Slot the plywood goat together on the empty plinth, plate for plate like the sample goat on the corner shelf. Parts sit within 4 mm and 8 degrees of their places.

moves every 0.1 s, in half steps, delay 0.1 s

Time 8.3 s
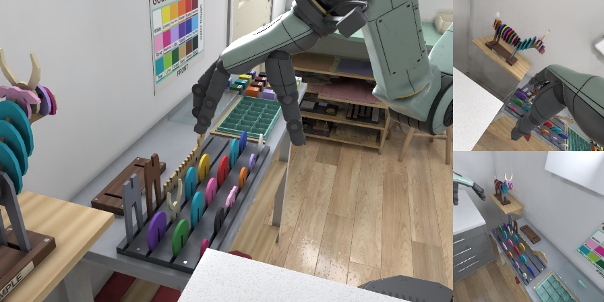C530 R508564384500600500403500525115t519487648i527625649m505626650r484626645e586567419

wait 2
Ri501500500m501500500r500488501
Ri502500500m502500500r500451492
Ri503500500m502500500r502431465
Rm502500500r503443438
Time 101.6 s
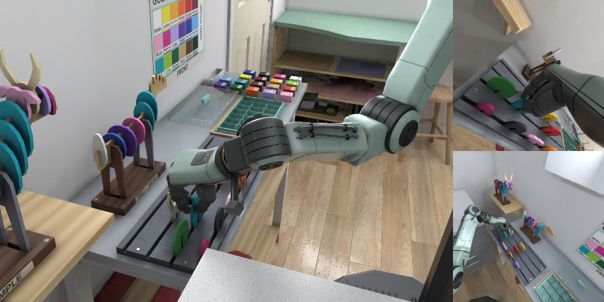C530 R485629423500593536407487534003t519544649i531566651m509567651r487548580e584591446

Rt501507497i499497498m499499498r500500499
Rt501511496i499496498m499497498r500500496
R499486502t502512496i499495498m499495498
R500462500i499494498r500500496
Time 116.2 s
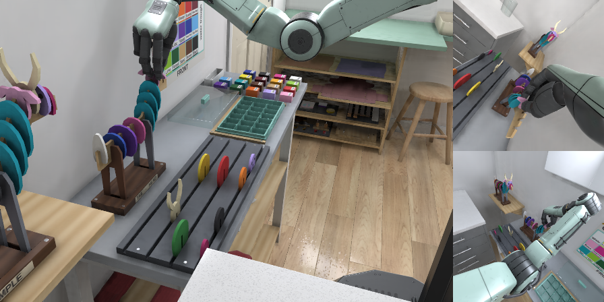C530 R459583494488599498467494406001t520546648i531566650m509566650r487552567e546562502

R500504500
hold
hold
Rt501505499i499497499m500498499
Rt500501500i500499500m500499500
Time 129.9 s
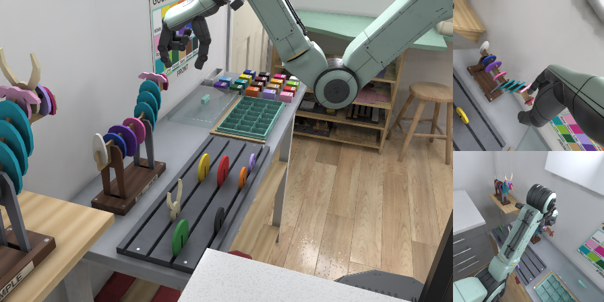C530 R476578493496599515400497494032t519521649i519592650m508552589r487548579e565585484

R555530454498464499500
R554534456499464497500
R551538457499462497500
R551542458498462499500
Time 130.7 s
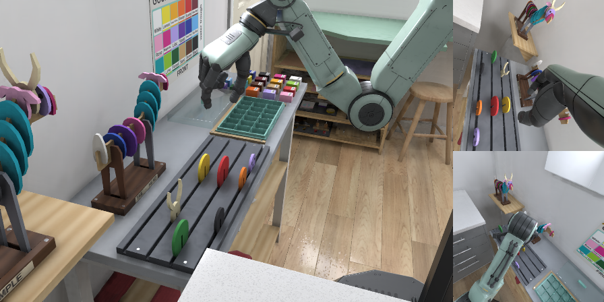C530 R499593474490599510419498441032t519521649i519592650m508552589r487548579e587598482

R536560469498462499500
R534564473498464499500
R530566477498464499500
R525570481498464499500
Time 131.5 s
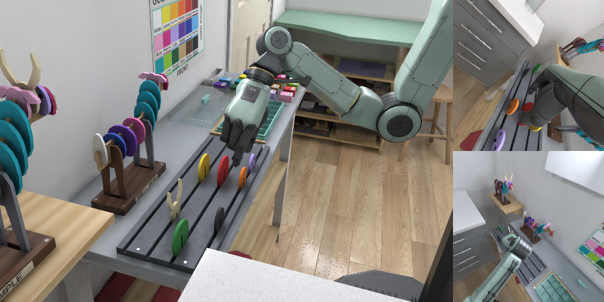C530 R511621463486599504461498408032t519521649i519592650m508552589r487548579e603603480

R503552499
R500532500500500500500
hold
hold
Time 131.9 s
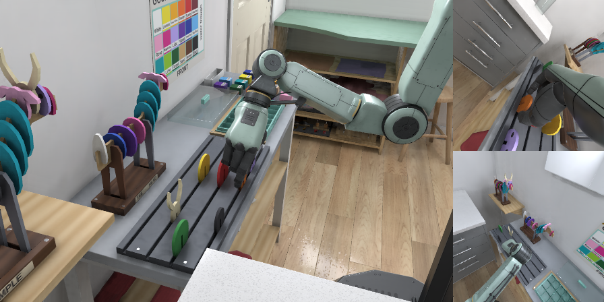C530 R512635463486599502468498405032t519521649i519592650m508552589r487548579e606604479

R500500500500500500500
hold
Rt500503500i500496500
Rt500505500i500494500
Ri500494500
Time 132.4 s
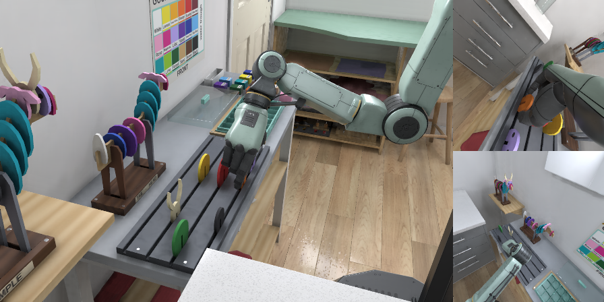C530 R512635463486599502468498405031t519521649i519591650m508552589r487548579e606604479

Rt500504500i500494500
Rt500502500i500496499
Rt501506499i501493498m500500498r500500498
Rt501510498i502490498m500500496r500500496
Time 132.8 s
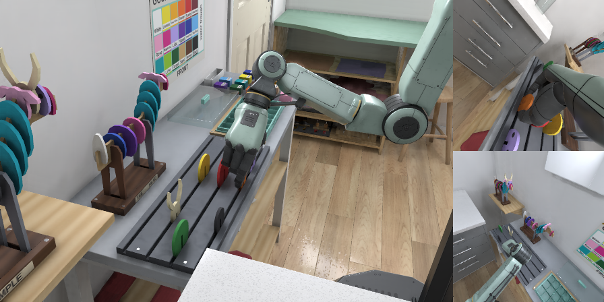C530 R512635463486599502468498405027t519524649i519587650m508552589r487548579e606604479

hold
R500486500t501511498i501490498m500500496r500500496
R500462500500502500500m500500496r500500497
R496442500500512500500m500500496r500500497
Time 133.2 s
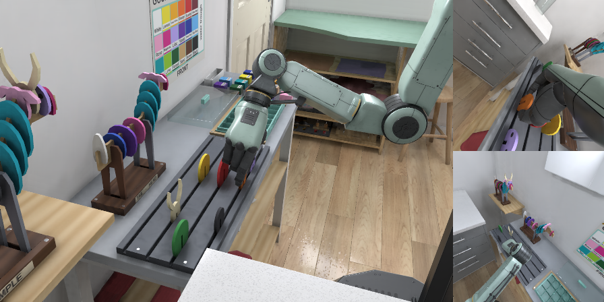C530 R512633463486599502468498405025t520525648i520586650m508553584r487548574e606603479

R488432496500526500500m500500496r500501497
R481428493500534500500
R473430491500536500500m500500497r500501497
R464436491500536500500
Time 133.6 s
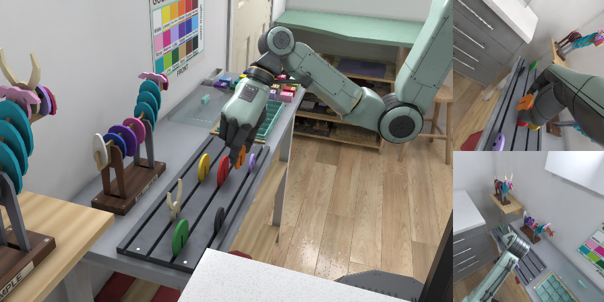C530 R509618462486599505449498414025t520525648i519586650m508553579r487549571e603603479

R455440488500536500500m500501497r500501498
R449446485500536500500
R446452483500536500500r500502499
R441456483499536502500
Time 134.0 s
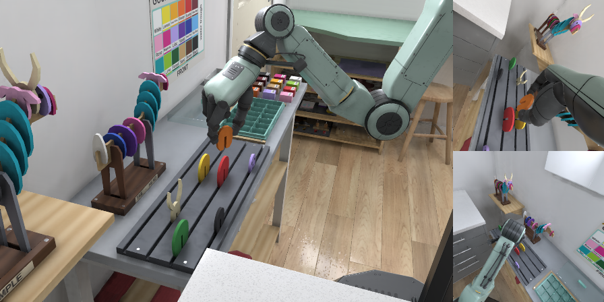C530 R500606460489599509429498429026t520525648i519586650m508554576r487550569e594600477

R437460483499536502500
R435466482500536500500
R433472481502536501500
R431474481501536503500
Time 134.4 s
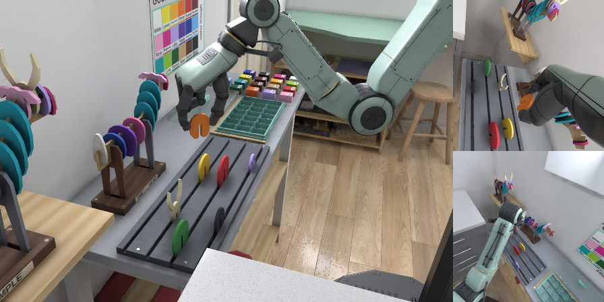C530 R484597455493599511411498455026t520525648i519586650m508554576r487552568e581595473

R431478481501536503500
R429482481501536503500
R429486481502536501500
R429488481502536501500
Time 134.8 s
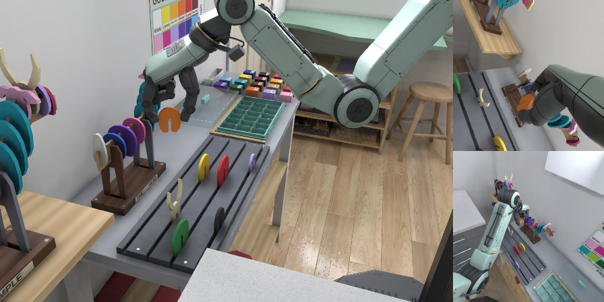C530 R471592452495599513402498479026t520525648i520586650m508554576r487552568e569588467

R428490479501536503500
R427494480501536503500
R427496480501534503500
R430502482501532503500
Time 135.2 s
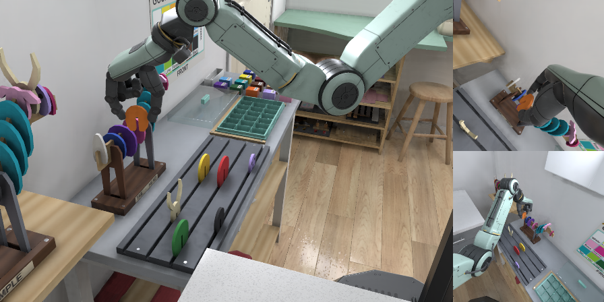C530 R455590448499599514400498508026t520525648i519586650m508554576r487552568e557577460

R434506484501530503500
R440512485499524502500
R461524489500514500500
R482536495
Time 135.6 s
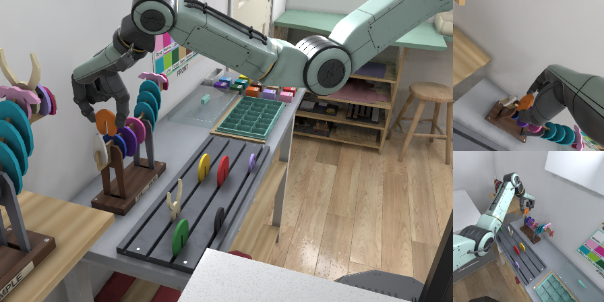C530 R440591444502599513405498530026t520525648i520586650m508554576r487552568e546564453

R494526499501500503500
R499510502t500510499
hold
hold
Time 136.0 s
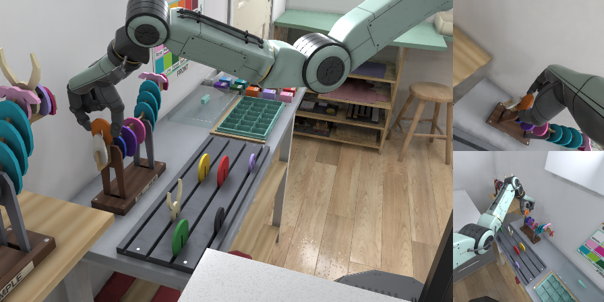C530 R437596443502599514405498532026t519524649i520586650m508554576r487552568e545562453

R500502500
R500506500499500497500
R502516501
R502522501
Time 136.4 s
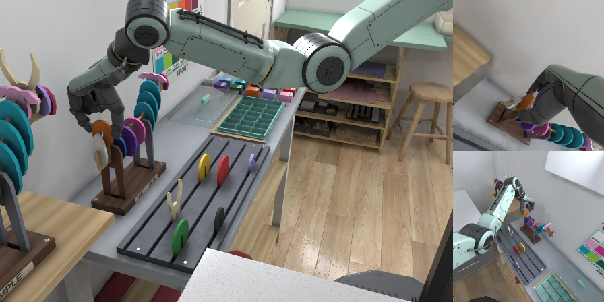C530 R437597443503599513405499532026t519524649i520586650m508554576r487552568e545562453

R500528500
R500528500
R502528501
R500528500
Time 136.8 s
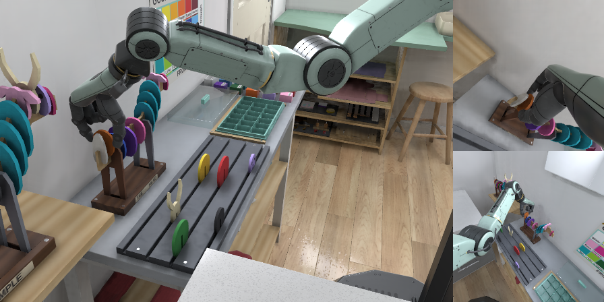C530 R437603443503599514405499532026t519524649i520586650m508554576r487552568e546564453

R500526500
R500524500
R500514500
hold
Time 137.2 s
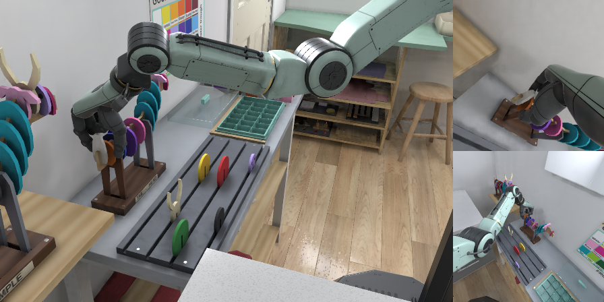C530 R437609443504599514405499532026t519524649i520586650m508554576r487552568e547565453

hold
hold
Rt500508498i501493499
Rt500503500i500498500
Rt500499500i500501500
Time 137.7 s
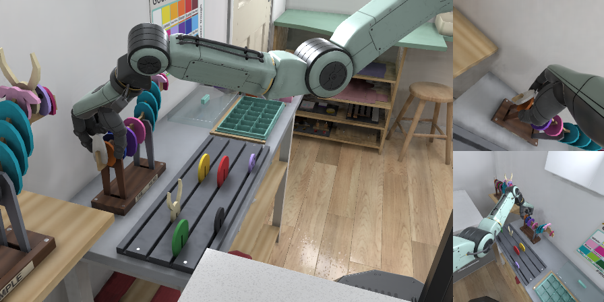C530 R437608443503599513405499532026t519524649i520586650m508554576r487552568e547565453

hold
Rt500499500
Rt500499500i500501500
Rt500497500i500503500
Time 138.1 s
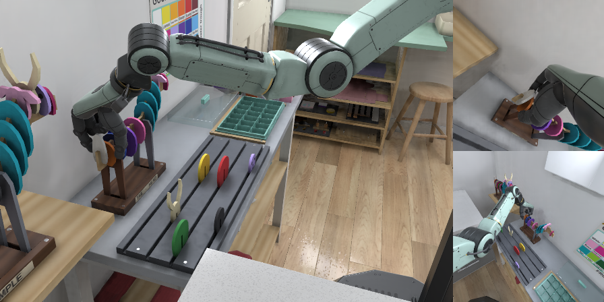C530 R437608443503599513405499532029t519522649i519587650m508554576r487552568e547565453

Rt500497500i500504500
Ri500502500m500499503r500499503
Ri500501500m500499507r500497507
R500496500t501500500m500500507r500497508
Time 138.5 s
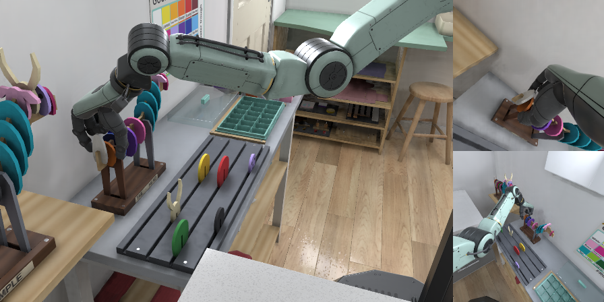C530 R437608443503599513405499532033t519520649i519591650m508553578r487551570e547565453

R500476500i500501500m500500507r500499506
R504454502m499500507r500500505
R520446510500492500500t500501500r500500503
R537448519501484498500m500500503
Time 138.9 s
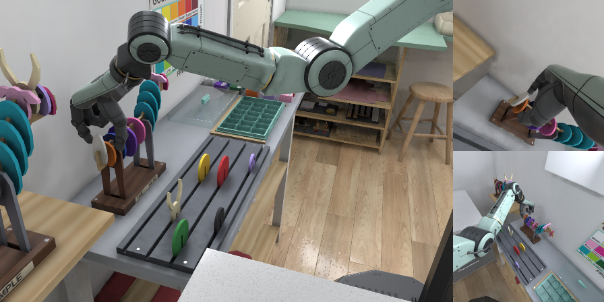C530 R438603443503599513405499532033t520520649i519592650m508552586r487549578e547564453

R552460526501478498500
R560476528500472500500
R567488532501468498500
R572494535501466498500r500500501
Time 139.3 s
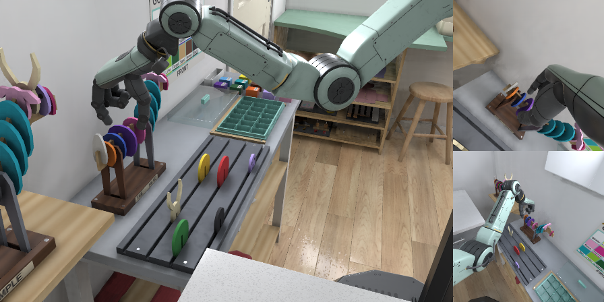C530 R450594449499599514401498513032t520520649i519592650m508552589r487549579e554574458

R576498537499464497500
R577502539499464497500
R578506540499464497500
R577510537499462497500
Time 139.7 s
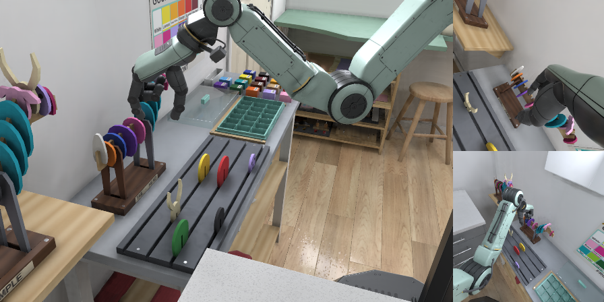C530 R466593457495599513401497485032t520520649i519592650m508552589r487549580e566586467

R576512537499462497500
R577516539499464497500
R577520539501464498500
R575524538501462498500
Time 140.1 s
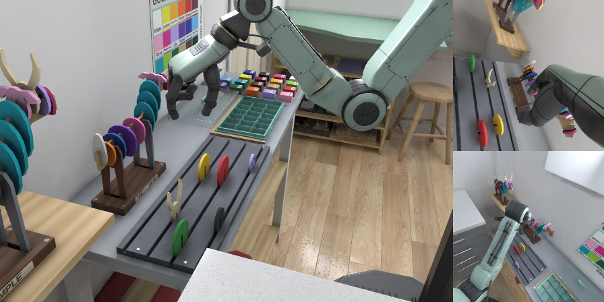C530 R483596465491599512409497458032t519520649i519592650m508552589r487549580e578594475

R573526537500462496500
R571532536500464496500
R569538536499464497500
R566542534499462497500
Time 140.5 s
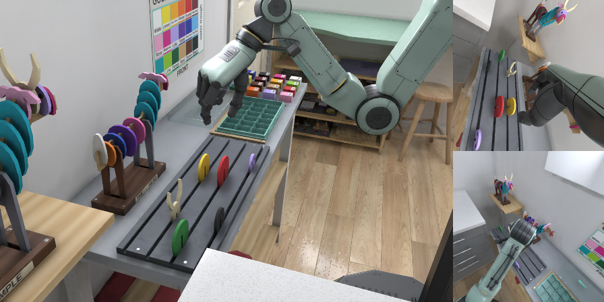C530 R499602473489599509425498434032t519520649i519592650m508552589r487549580e590599481

R562548532499462497500
R560558528499464497500
R552564526499464497500
R541570521501462498500
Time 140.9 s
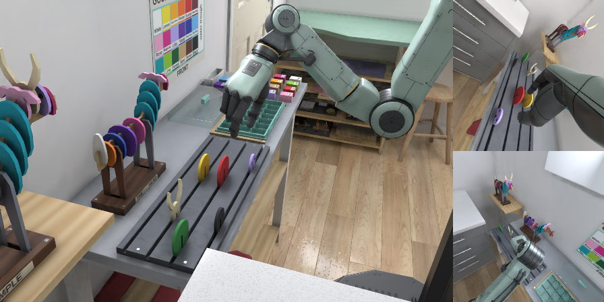C530 R513613480486599505447497415032t519520649i519592650m508552589r487549580e601602483

R530578516501466498500
R518584509501476498500
R509580505501486498500
R504562502
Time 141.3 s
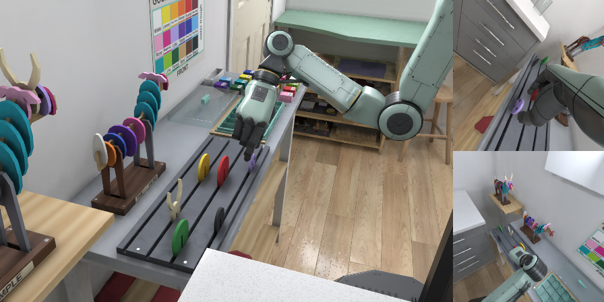C530 R519631482486599502467498406032t519520649i519592650m508552589r487549580e607603483

R502540501500500500500
R500518500
R500504500
hold
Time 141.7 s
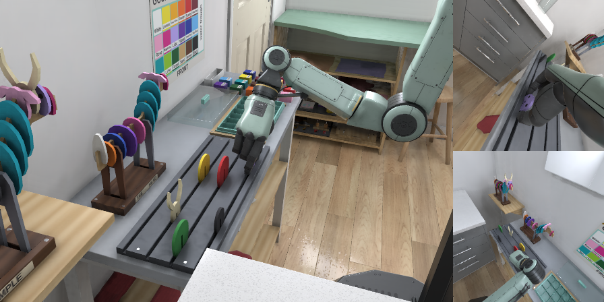C530 R519638483486599502468498405032t520520649i519592650m508552589r487549580e609604483

hold
R500498500t500503500i500498500
Rt500505500i500495500
R500498500t500505500
Rt500505500i500496500
Rt500504500i500496500
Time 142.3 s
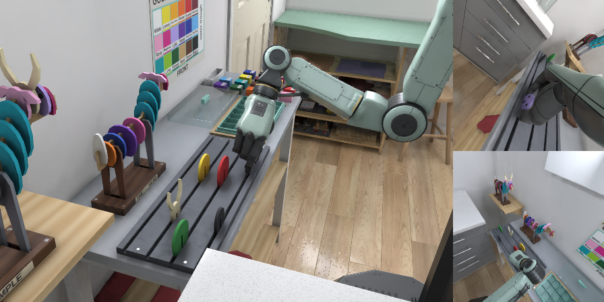C530 R519638483486599502468498405026t520525649i520588650m508552589r487549580e609604482

Rt500501500i500499500
Rt500504499i501495499m500500499r500500498
R500496500t500508498i501491499m500500496r500500496
R500476500500502500500t500510498i501491499
R498452499500506500500t501511498i501490498m500500496r500500496
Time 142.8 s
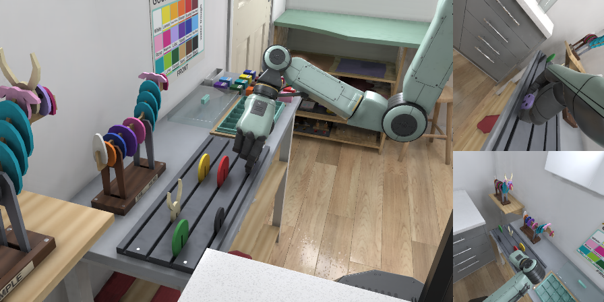C530 R519638483486599502468498405024t520526649i520587650m508552588r487549578e609604482

R493434501500518500500i501489498m500500496r500500497
R489428503500530500500m500500496r500500497
R482428504500536500500m500500496r500500497
R477432506500536500500
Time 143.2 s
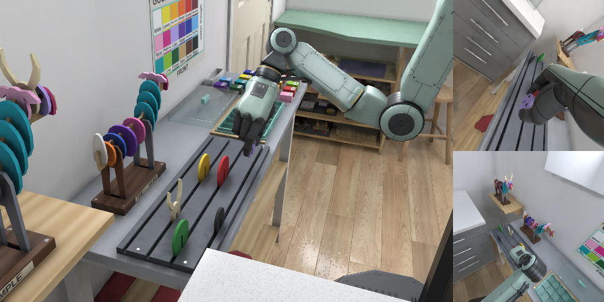C530 R518624483486599504456498410023t520527649i519586650m508553582r487549574e607604483

R470434510498536499500m500500496r500501497
R465434511500536500500
R461438511500536500500m500501497r500501497
R458440512500536500500
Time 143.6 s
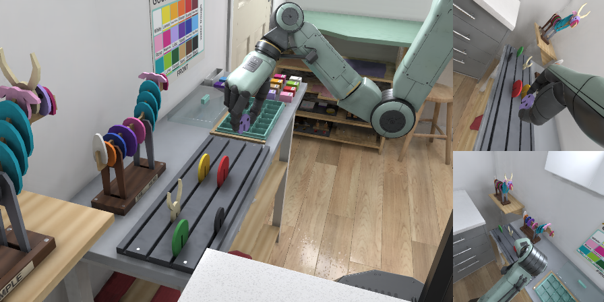C530 R512611485488599507435498424023t520527649i519586650m508553578r487549570e601602484

R454442515500536500500m500501499r499501498
R452446516502536501500
R451448517502536501500
R449450516501536503500
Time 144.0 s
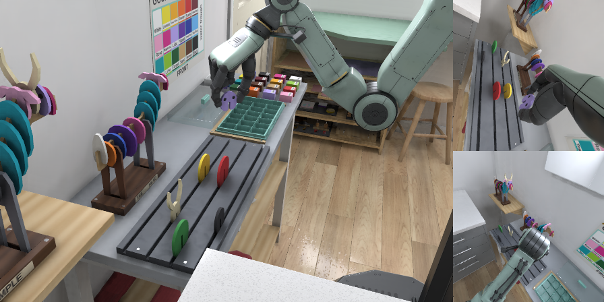C530 R501596489492599511414498449024t520527649i519586650m508554576r486551567e589598486

R444452516501536503500
R443456518500536500500
R441458519500536500500
R438460520502536501500
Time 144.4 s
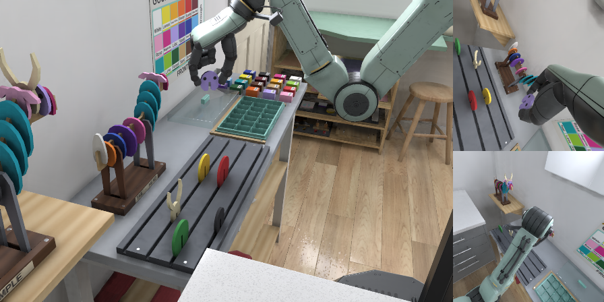C530 R489585493495599512403498475024t520527649i519586650m508554576r486551567e576592486

R438464520502536501500
R438466520502536501500
R435470521502536501500
R433476522504536502500
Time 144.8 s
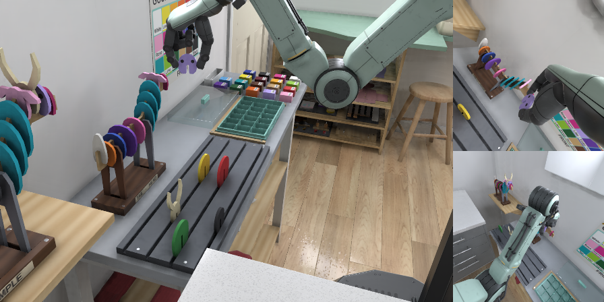C530 R475577497499599513400499503024t520527649i519586650m508554576r486551567e563584485

R430488523504536502500
R432504523501532503500
R456526516501518503500
R484540505
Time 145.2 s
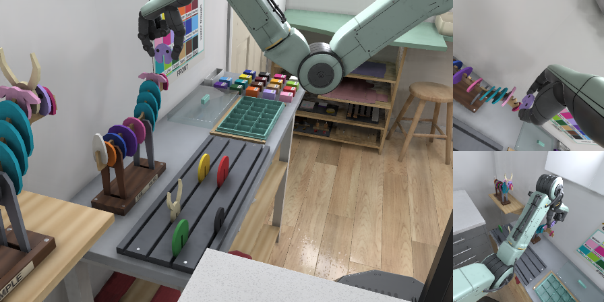C530 R460574502503599513405499530024t520527649i519586650m508554576r486551567e552574484

R499528502
R503510499
hold
R500502500
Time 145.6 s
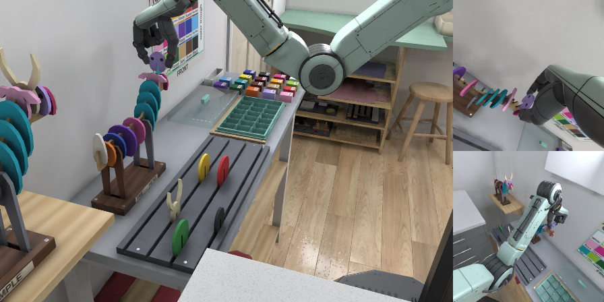C530 R458579503502599514405498532024t520527649i519586650m508554576r486551567e554576483

hold
hold
R501502498
R501504498498500499500
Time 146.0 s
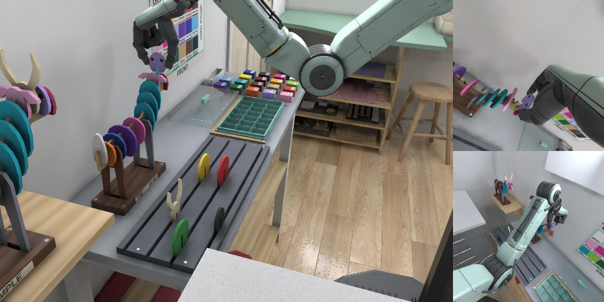C530 R458580503502599514405497532024t520527649i519586650m508554576r486551567e554576483

R501512498
R500522500
R500526500
R502524501
